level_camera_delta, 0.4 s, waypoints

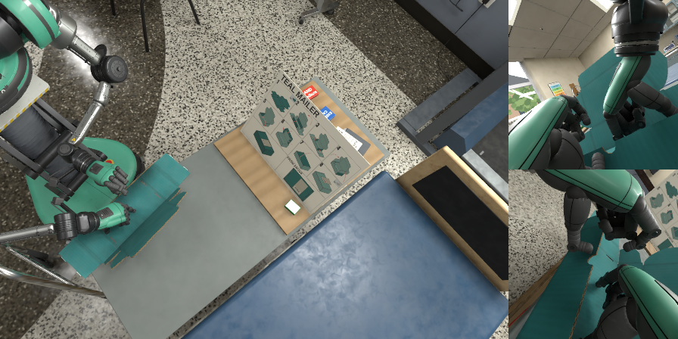R -322 1126 250, 10 99 -11, 70 1 71, 62, tips 15 -5 125, 13 100 125, 6 44 70, -10 41 62, -22 40 56. L -307 1073 323, 64 66 -40, -60 75 28, 27, tips 17 -17 106, 16 -76 108, 6 -43 74, -10 -40 66, -22 -39 59. Base. Camera 1141, 11 92 37, 99 -12 0

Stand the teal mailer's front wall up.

R497512498500500502497t501501501i502498501m500500499r500501499l501500499 L471509548503500506501t499501500i500500500m500500500r500500500l500500500 B500500500
